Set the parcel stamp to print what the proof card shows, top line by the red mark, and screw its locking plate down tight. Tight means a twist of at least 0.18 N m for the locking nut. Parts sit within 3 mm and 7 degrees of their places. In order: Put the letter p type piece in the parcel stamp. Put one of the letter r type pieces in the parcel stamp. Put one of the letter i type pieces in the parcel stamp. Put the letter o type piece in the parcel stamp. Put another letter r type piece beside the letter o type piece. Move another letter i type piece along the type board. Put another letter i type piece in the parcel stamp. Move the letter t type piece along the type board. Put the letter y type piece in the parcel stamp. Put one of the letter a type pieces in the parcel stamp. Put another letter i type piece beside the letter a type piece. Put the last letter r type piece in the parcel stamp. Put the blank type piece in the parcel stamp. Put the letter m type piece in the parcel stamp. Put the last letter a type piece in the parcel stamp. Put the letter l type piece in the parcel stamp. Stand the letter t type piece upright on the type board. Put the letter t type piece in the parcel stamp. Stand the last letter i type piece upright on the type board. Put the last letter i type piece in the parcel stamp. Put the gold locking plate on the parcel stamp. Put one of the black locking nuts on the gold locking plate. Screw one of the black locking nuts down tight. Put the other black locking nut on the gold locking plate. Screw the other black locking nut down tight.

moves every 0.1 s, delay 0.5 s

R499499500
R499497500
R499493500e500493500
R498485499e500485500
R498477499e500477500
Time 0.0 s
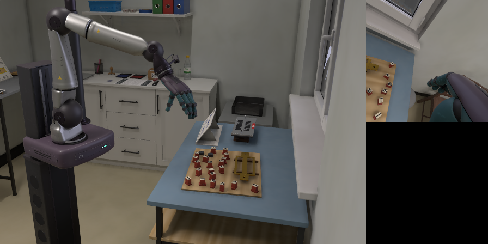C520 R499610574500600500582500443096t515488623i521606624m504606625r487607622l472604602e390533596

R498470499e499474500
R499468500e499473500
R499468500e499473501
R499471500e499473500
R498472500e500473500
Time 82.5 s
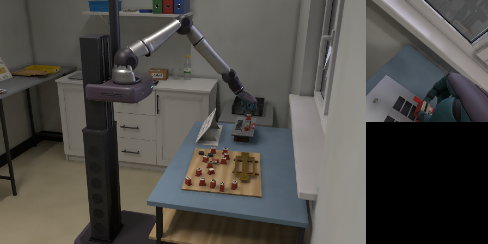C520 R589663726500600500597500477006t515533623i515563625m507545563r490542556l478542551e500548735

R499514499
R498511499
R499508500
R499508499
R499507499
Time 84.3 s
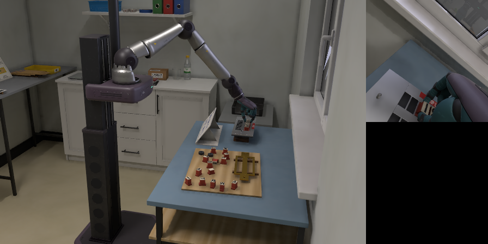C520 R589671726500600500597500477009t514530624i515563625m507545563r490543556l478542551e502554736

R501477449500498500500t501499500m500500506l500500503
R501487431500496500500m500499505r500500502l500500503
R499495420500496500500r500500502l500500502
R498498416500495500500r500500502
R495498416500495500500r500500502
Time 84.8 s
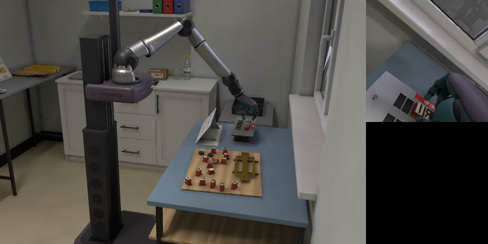C520 R589665722500600500597500477020t514523624i515571625m507544569r490540561l478540555e502548732

R492498416500495500500r500500502l501500501
R488498417501496499500r500500502
R484499417501496499500r500500502
R479499418501496500500
R475499419500495500500
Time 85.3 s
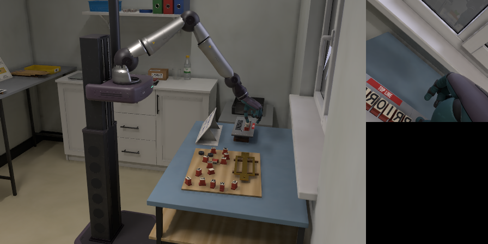C520 R589662690500600500599500483020t515522624i515571625m507543574r490540564l478539558e507541700

R470499421500495500500
R465499423500495500500
R459499426501496500500e438521416
R455499428501496500500e430525422
R451499431500496499500e425528431
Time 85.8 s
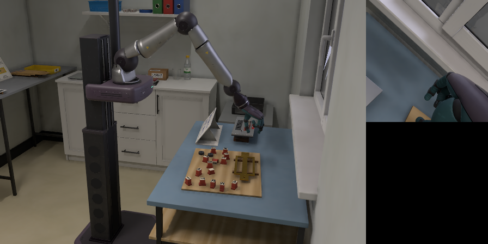C520 R583662655500600500599500490020t515522624i515571625m507543574r490540566l479540559e500541660

R447498434500496499500e423530442
R444499437500496500500
R442500439500496500500
R440502441500496500500
R439505443501496500500
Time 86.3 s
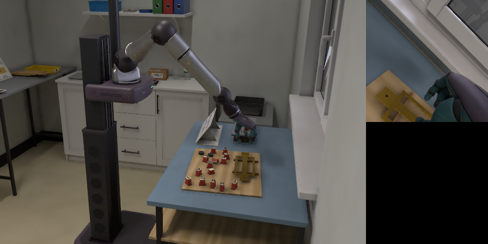C520 R568662627499600500600501496020t515522624i515571625m507543574r490540566l479540559e481547632

R439510446501496500500
R441517450500496500500
R451527460500497500500
R464533471500498500500
R478531483
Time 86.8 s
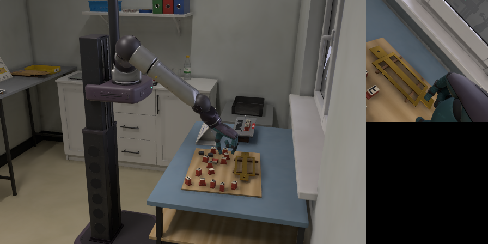C520 R542662598500600500600500503020t515522624i515571625m507543574r490540566l479540559e442562610

R488523492
R495513497
hold
hold
hold
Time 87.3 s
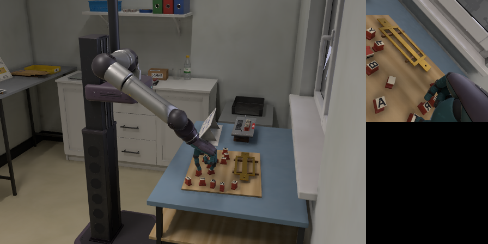C520 R523672582500600500600500507020t515522624i515571625m507543574r490540566l479540559e426575607

hold
R500509502t500503500i500497500
R500517502
R499517502
R499510501t500508499i500493499m500500499r500500499
R499502501t500500501i500499500m500500501r500499500
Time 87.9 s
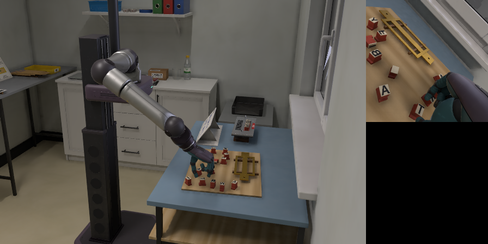C520 R521677580500600500600500507020t515522624i515571625m507543574r490540566l479540559e425581606

Rt501509498i501492498m500500499r500500499l500500499
Rt500497501i500503501m500500501r500500501l500499500
Ri499503501
Rt499499500i499503501
Rt500508498i500494499m500500498r500500498l500500499
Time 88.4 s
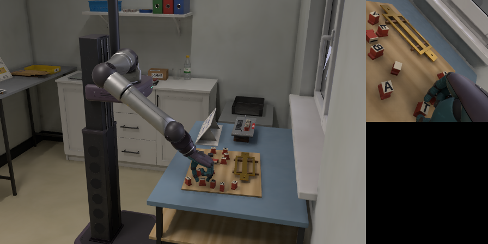C520 R521682580500600500600500507011t515529624i516565624m507543574r490540566l479540559e426584606

Rt500505500i500496500m500501500r500500499l500500501
Rl500500501
Rt500499500
Rt501505498i501494498m500500498r500501499l501501498
Rt501511496i502489496m500500497r500500497
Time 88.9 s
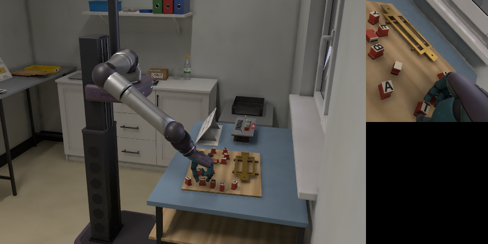C520 R521682580500600500600500507010t515530624i515566625m507543574r490540566l479539559e426584606

Ri502489496m500500497l501501497
R500494501t501512497i502489497m500500497r500500497l501500497e498500500
R500485501i501490497m500500497r500500497
R502470506500501500500m500500497r500500497l500500498
R505454515i501489497m500500497r500500497l500500498
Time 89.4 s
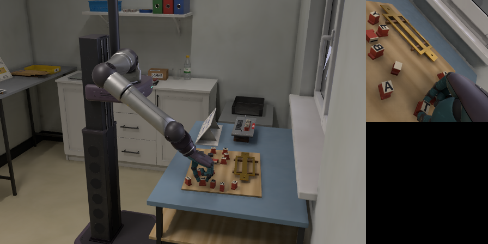C520 R521682580500600500600500507006t515532623i516563624m507544572r490541564l479539558e426584606

R513447530500502500500
R520451547500503500500m500500497r500501497l500501498
R527463561500503500500
R530475570500504500500m500500497l500501498
R532485573500504500500
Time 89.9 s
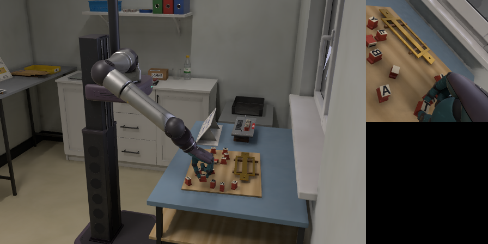C520 R522674582500600500600500506006t515533624i516563625m507544568r490540560l479540555e425578607

R532492575500504500500m500501498r499501499l500501499
R532496575500504500500
R532498575500504500500
R532498574500504500500r500502499
R532498574500504500500
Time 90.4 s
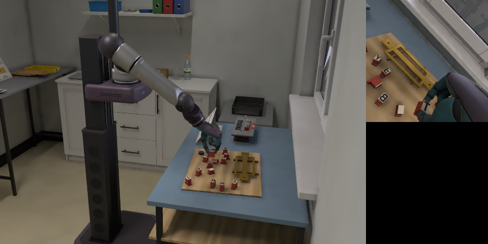C520 R533659606500600500600500501006t515533624i516563625m507544564r490541557l478541552e438552613

R533498574500504499500
R533498574500504499500
R533498574499504500500
R533498575499504500500
R533498575499504500500
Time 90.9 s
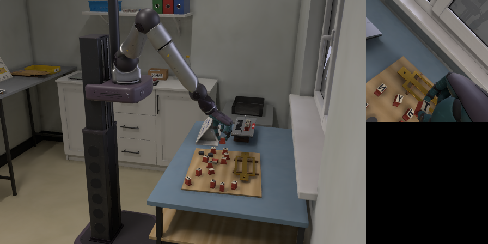C520 R548658637499600501600501495006t515533624i516563625m507545563r490543556l478542551e472533636

R533498575500504500500
R533499575500504500500
R532499575500504500500
R532499575499504499500
R532499575499504499500
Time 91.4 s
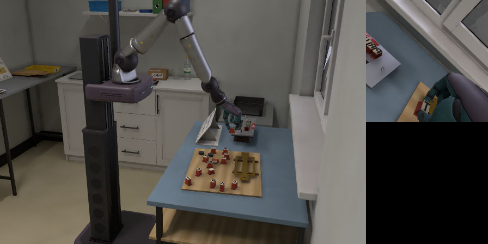C520 R562658669500600500599500489006t515533624i516563625m507545563r490543556l478542551e494528671

R532499575499504499500
R532499574500504500500
R530501569500503500500
R525506560500503500500
R518510544
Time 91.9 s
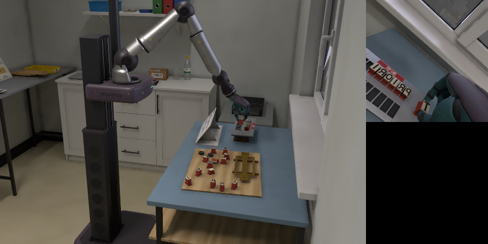C520 R577658700500600500598500483006t515533624i516563625m507545563r490543556l478542551e501533710

R510513526
R504511511500501499500
R500507502
hold
hold
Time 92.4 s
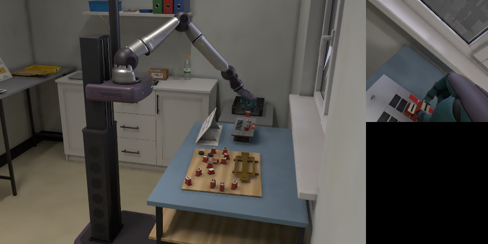C520 R588659726499600500598501478006t515533624i516563625m507545563r490543556l478542551e498545735

hold
hold
hold
R499499498
R499499497
